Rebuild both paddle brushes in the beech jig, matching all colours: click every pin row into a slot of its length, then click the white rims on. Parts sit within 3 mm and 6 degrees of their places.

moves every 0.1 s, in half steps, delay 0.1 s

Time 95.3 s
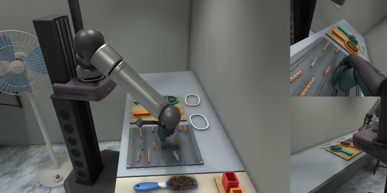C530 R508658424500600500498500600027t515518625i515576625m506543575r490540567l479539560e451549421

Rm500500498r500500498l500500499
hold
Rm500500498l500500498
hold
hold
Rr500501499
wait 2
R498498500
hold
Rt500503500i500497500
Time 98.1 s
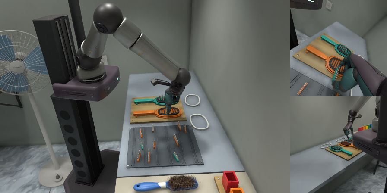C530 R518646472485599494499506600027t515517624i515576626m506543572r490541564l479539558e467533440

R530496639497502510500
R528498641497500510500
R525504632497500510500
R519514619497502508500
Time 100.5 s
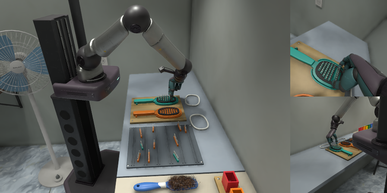C530 R526653514481598492500508600027t515517624i515576626m506543572r490541564l479539558e488538457

R487504494512498469500
R492502497
R496502499503500494500
R498500500
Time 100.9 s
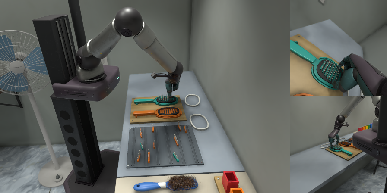C530 R525654514500600499499501600027t515518624i515576626m506543572r490541564l479539558e482539448

hold
hold
R498502500t500506500i501493499
R498506500t501511499i502489498m500500498r500500498l500501498
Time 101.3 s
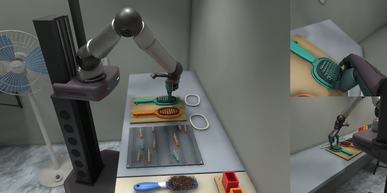C530 R525654514500600500499500600027t515518624i515576626m506543572r490541564l479539558e481539447

R498514500t501515498i502485497m500500497r500500497
R498520500m500500497l501500498
R498520498m500500497r500500497l501501498
Rm500500497l500501498
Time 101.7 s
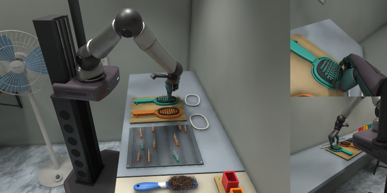C530 R525655514500600499499501600026t515518624i515576625m506543569r490541561l479540555e482539447

Rm500500497r500500497l500500498
Rt501516497m500500497l500500498
Rm500500497r500501497l500501498
hold
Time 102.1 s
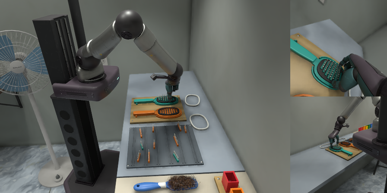C530 R525656514500600501499499600027t514517624i515575625m506543565r490541558l479540553e482541446

R498504500t501508499i501493499m500500499r500500499l500500499
R498496500t501500500i500499500m500500502r500499501l500499501
R498490500t500498500i500502500m500500502
R496484499t500496500i500504500
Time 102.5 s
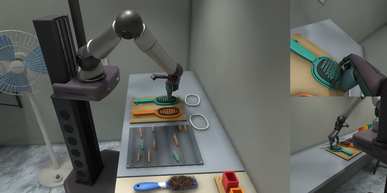C530 R525655514500600500499500600028t515517624i516576625m506543564r491541557l478541552e482540446

R496476499r500500501
R498464500
R498464500m500500504r500500503l501499503
R498474500m500500506r500500504l501499504
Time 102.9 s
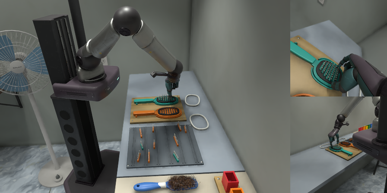C530 R525651514500600500499500600033t514513624i516580625m506543566r491540559l478540553e480538447

Rm500500506r500499504l500499503
Rm500500505r500499503l500500502
Rt501512500i500488500r499500504l500500503
hold
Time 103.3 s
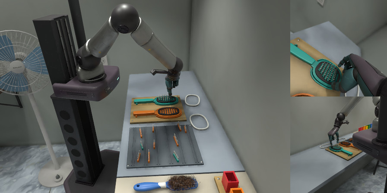C530 R525649514500600500499500600033t514513624i516580625m506543573r491539563l479539557e479535447

Rt500512500i499489500
Rt500502500i500498500
Rt500506499i500494499m500500499r500500498l500500499
Rt500500499i500499500m500500501r501500500l500500501
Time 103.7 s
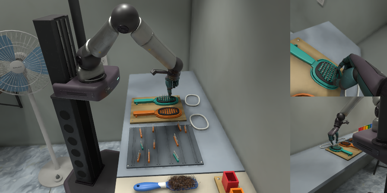C530 R525649514500600500499500600016t515525625i515569625m506543574r490540566l479539559e479535447

Rt500505499i500494499m500500499r500500499l500500499
Rt500500501i500500501m500500501r500500501l501500501
Rt500503500i500497500m500501500l501500500
Rt500498501i500502501
R498502500t500499500
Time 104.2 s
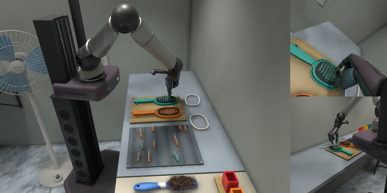C530 R525649514500600500499500600011t515528624i515565625m507543574r490540566l479539559e479536447

R498506500t500499500
R498512500
R498516500
R498518500
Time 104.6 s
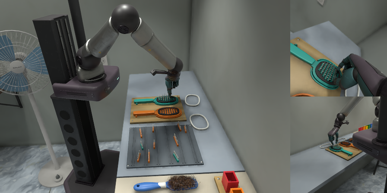C530 R525649514500600500499500600012t515528624i515566626m507544574r490540566l479539559e479536447

hold
hold
Rt500497502
hold
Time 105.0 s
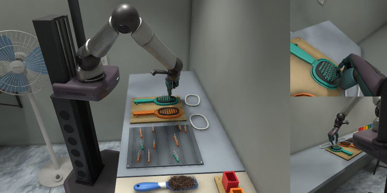C530 R525650513500600499500501600011t515529623i515566626m507544574r490540566l479539559e479536448

Rt500496502
R498518502
R498522500t500495502
R498524500
Rt500495502
R498526500t500494502
hold
Rt500493502
hold
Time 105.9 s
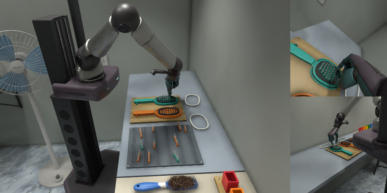C530 R525649514501600498500502600011t515529624i515566626m507544574r490540566l479539559e480535449

hold
R496530498t500493503
R496532498
R496534498t500492503
Rt500491502
hold
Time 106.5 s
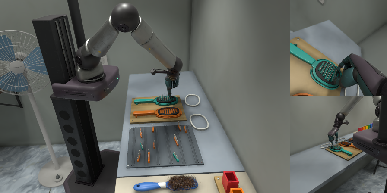C530 R525649514501600498500502600011t515529625i515566626m507544574r490540566l479539559e480535449

hold
R498520498t501490502
R498504498
R498496498t501490502
R499490496t501486501i500505500
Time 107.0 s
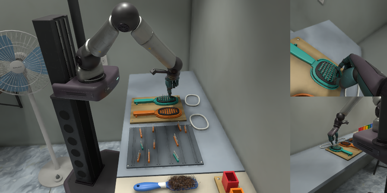C530 R525649514501600498499502600012t515528625i515566626m507544574r490540566l479539559e479535449

R496490498t501475498i500517499
Rt501477497
Rt500493498i500511500
R498498500t499505499i500503500
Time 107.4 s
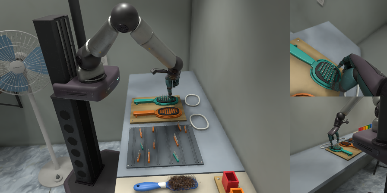C530 R525648514500600500499500600041t516505625i515579625m507544574r490540566l479539559e478535448

Rt499510500
hold
hold
hold
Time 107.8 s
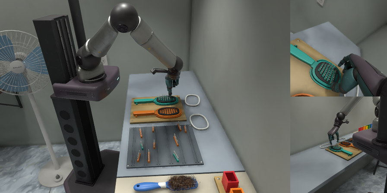C530 R525648514500600500499500600037t515511624i515582625m507544574r490540566l479539559e478535447

R499500494
R498502488
R498510488
R497520492
R498528498
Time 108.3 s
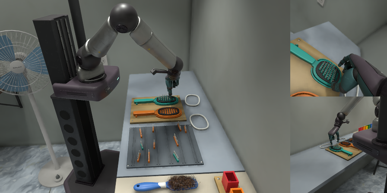C530 R525648512500600500499500600036t515512624i515582625m507544574r490540566l479539559e478535447

R498530502
R499522504
R499514506t500499500
R499506508t500501500i500498500r500500499
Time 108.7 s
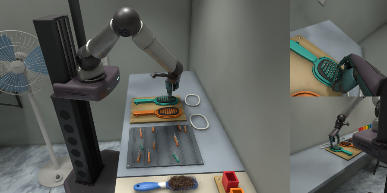C530 R524653512500600500499500600036t515512624i515582625m507544574r490540566l479539559e480539446

R499502510t500502500r500500501
Rt500502500r500500499
Rt500500501r500500501
Rt500501500
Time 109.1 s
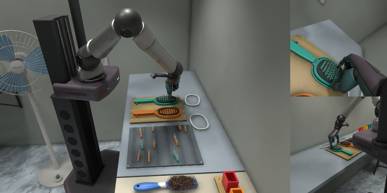C530 R525654514500600500499500600034t515513624i515581625m507544574r490540566l479539559e481539447

Rt500505500i500495500
R498500500t500505500
Rt500504500
Rt500499500i500499500
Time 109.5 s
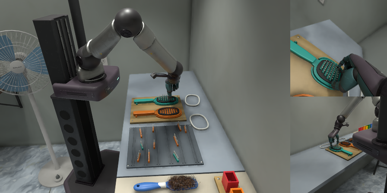C530 R525654514500600500499500600029t515516624i515577625m507544574r490540566l479539559e481539447

Rt500501500r500500499
Ri500499500m500500499r500500498l500500499
hold
Rm500500498
Ri500498500l500500499
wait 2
R498500502r500501499
R498500504t500502500i500499500
R498502504
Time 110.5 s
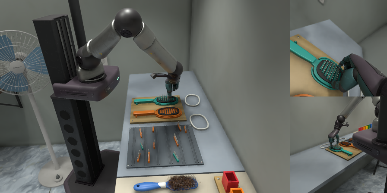C530 R525654514500600500499500600029t515516624i515576625m507544572r490540564l479539558e481539447

R498504504
R498506500
Ri500498500
R498502498
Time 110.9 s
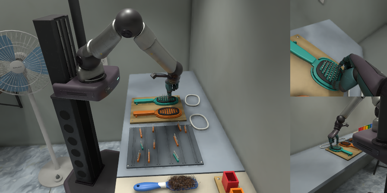C530 R525654514500600500499500600028t515517625i515576625m507544572r490541564l479539558e482540447

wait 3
Rt500503500i500496500
Rt500508499i501492499m500500499r500500499l500500499
R498508498t500513498i501487498m500500497r500500497l501501498
R498516498t501515497i502486497
R498518500t501515497i502485497m500500497r500500497l501501498
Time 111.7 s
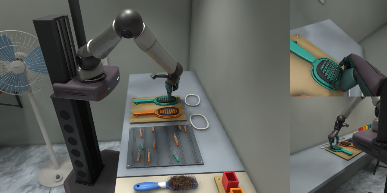C530 R525655514500600500499500600026t515518624i515575625m507544571r490541563l479539557e482540447

Rt501510498i501489498m500500497r500500497l500500498e509506505
Rt500507499i500492499m500500497r500501498l500500498
Rm500500499
hold
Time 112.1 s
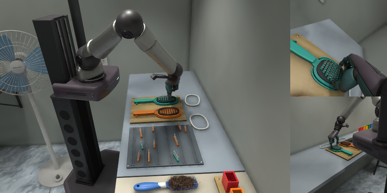C530 R525656514500600500499500600026t515518624i515575625m507544567r490541559l479540554e483540447

R498512498
R498508498t500504500i500496500
R498502498t501500500i500499500
R498498498t500498500i500502500
R498494498t500496500i500503500
R498482500
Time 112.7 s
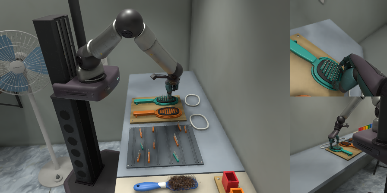C530 R525655514500600500499500600028t515517624i515576625m507544567r490541559l479540554e482540447

R498460500
R496442481500498500500
R496434449500496500500i500501500m500500503r500499503l500500502
R495446413500492500500t500504500i500498500m500499507r500499507l500499506
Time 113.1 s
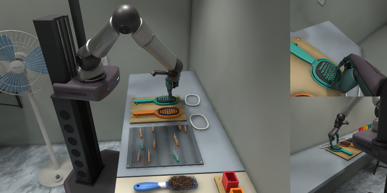C530 R525649513500600500499500600032t515514624i515578625m507544567r490541559l479540554e479536448

R494466386500490500500t501509500i501493500m500499505r500499505l500499504
R493484370500490500500t500503500i500498500m500500504r500500504l500499504
R493496364500490500500t500507500i501493500m500501500r499500500l501500500
R494500362500490500500t500498500i500502500m500500502r500500501l500500501
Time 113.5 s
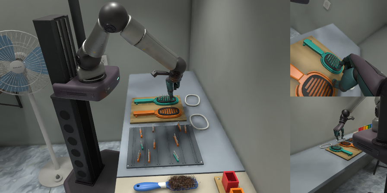C530 R524643494500600500494500600024t515520624i515575625m507543573r490540565l479539559e470533441

R493502364498488500500
R491502364498488502500r500500501l500500501
R491502364498490502500
R493502364500490502500
